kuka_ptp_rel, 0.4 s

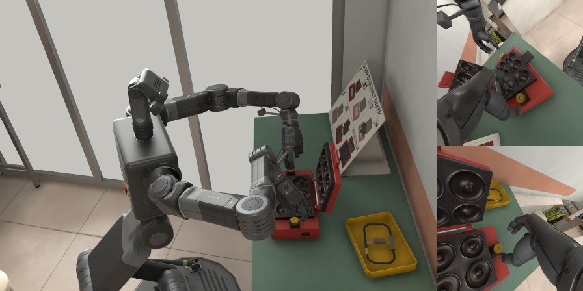R joints 117 55 -112 127 69 -104 137, 425 -299 134, 8 3 -100, 37 -93 1, 57, tips 14 11 124, 24 84 125, 6 82 125, -10 41 61, -22 40 55. L joints 86 12 -72 65 109 -79 -66, 521 -46 125, 5 -8 -100, 41 91 -5, 56, tips 16 -12 124, 23 -82 125, 6 -83 126, -10 -41 61, -22 -39 55. Torso joints 236. Base. Camera -36 -1360 1372, 17 76 -62, 94 -31 -12

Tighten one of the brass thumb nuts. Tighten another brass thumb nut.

R: PTP_REL {A1 4.27, A2 11.09, A3 -2.21, A4 5.38, A5 -11.49, A6 0.63, A7 -19.78}
R: GRIP(59.9)
R: SET_middle({middle_x 0.0, middle_y 1.0, middle_z -0.1})
R: SET_ring({ring_x 0.1, ring_y 0.3, ring_z 2.6})
R: SET_little({little_x 0.0, little_y -0.4, little_z 1.5})
L: PTP_REL {A1 -2.75, A2 11.42, A3 1.18, A4 19.00, A5 -11.00, A6 18.69, A7 21.06}
L: GRIP(59.1)
L: SET_ring({ring_x 0.1, ring_y -0.3, ring_z 2.9})
L: SET_little({little_x -0.1, little_y -0.6, little_z 2.8})
SET_base({forward -0.3, left 0.0, turn_left 0.00})
